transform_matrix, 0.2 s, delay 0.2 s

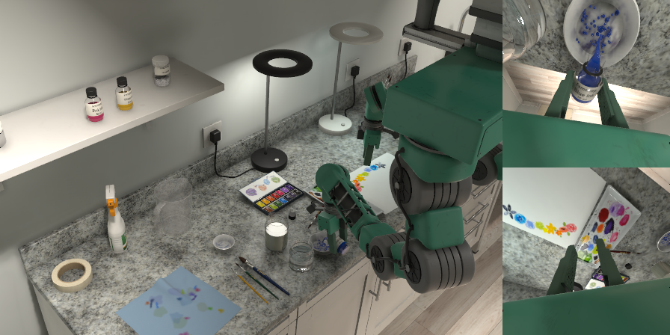R 442 -256 159, 1 1 -100, -63 77 0, 33. L 314 32 39, -22 1 -98, -1 -100 0, 38. Base. Camera -364 1072 1198, 58 -57 -58, -69 -72 1
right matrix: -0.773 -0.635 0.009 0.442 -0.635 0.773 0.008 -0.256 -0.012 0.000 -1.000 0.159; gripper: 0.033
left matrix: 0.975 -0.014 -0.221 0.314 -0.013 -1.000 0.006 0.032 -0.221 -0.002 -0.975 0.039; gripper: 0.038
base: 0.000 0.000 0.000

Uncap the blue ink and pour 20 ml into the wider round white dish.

right matrix: -0.826 -0.564 -0.001 0.407 -0.564 0.825 0.005 -0.346 -0.002 0.005 -1.000 0.193
left matrix: 0.956 -0.014 -0.291 0.313 -0.013 -1.000 0.004 0.032 -0.292 0.000 -0.957 0.041; gripper: 0.030
